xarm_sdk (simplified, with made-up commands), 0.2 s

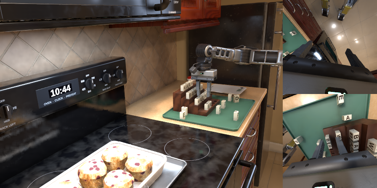R 451 -407 109, 0 1 -100, 65 -76 0, 39. L 279 -12 276, 0 0 -100, 0 100 0, 110. Camera 1006 612 470, -22 -93 -29, -97 25 -6
right.set_servo_cartesian([451.4, -407.5, 109.3, -179.7, -0.2, 40.6])
right.set_gripper_position(299)
left.set_servo_cartesian([279.1, -11.7, 276.5, -179.9, 0.1, -179.9])
left.set_gripper_position(850)

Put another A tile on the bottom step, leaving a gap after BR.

right.set_servo_cartesian([509.0, -412.1, 102.3, -179.7, -0.2, 39.7])
left.set_servo_cartesian([279.7, -11.4, 276.2, -179.9, 0.0, -179.8])
